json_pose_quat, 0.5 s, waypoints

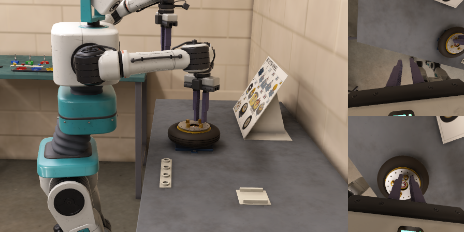R 464 40 948, 0 0 -100, 69 -72 0, 22. L 384 335 1150, 0 0 -100, 20 -98 0, 24. Base. Camera -3 -1583 1486, 21 93 -30, 98 -21 2
{"right": {"position": [0.464, 0.040, 0.948], "rotation": [0.000, 0.927, 0.374, 0.001], "gripper": 0.022}, "left": {"position": [0.384, 0.335, 1.150], "rotation": [0.000, 0.995, 0.099, -0.002], "gripper": 0.024}, "base": [0.000, 0.000, 0.000]}

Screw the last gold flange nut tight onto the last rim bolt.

{"right": {"position": [0.463, 0.040, 0.948], "rotation": [-0.001, 0.575, 0.818, 0.000]}, "left": {"position": [0.384, 0.334, 1.150], "rotation": [-0.001, 0.995, 0.098, 0.000]}}
